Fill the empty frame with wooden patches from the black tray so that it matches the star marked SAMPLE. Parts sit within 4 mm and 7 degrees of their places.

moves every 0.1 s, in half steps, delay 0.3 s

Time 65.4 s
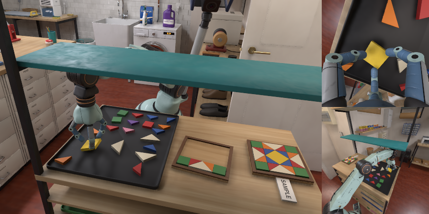C528 R444628422500600500599500487052t500469639i532516641m469515640e492573495

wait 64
R500504500
R500510500
R500510500
R500508500
R500506500
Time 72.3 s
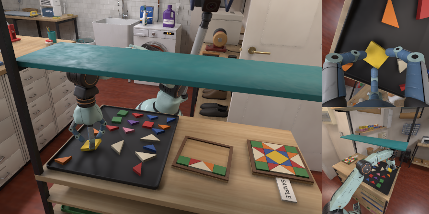C528 R444629422500600500599500487052t500469639i532516641m469515640e492573495

R500506500
hold
hold
hold
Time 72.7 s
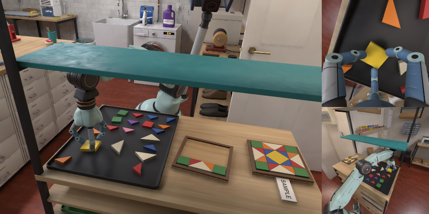C528 R444630423500600500599500487052t500469639i532516641m469515640e493572495

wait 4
Rt500498502i494500500m505501500
Rt500492505i501504503m498504504
Rt500489506i505506505m494507506
Rt500491505i506506505m493506506
Ri505503502m495504503
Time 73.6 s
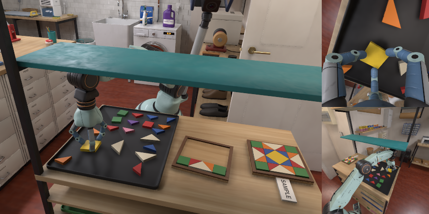C528 R444631423500600500599500487053t500468640i532516642m469515640e493572495

Rt500497501m498501501
hold
hold
hold
